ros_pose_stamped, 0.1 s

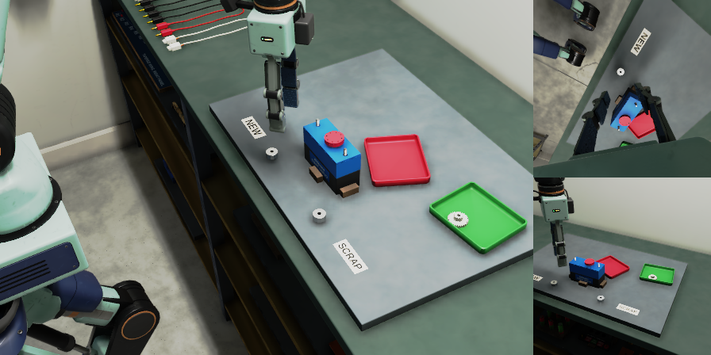R 468 -37 131, 1 0 -100, 73 69 0, 57. Base. Camera 78 -808 761, 31 68 -67, 88 -47 -7
pose: {position: {x: 0.4684, y: -0.0370, z: 0.1311}, orientation: {x: 0.396, y: 0.918, z: 0.001, w: 0.002}}
gripper: {position: 0.0575}
base: {forward: 0.0000, left: 0.0000, turn_left: 0.000}

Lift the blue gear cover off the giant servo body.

pose: {position: {x: 0.4911, y: -0.0666, z: 0.1331}, orientation: {x: 0.561, y: 0.828, z: 0.001, w: 0.002}}
base: {forward: 0.0001, left: 0.0000, turn_left: 0.000}
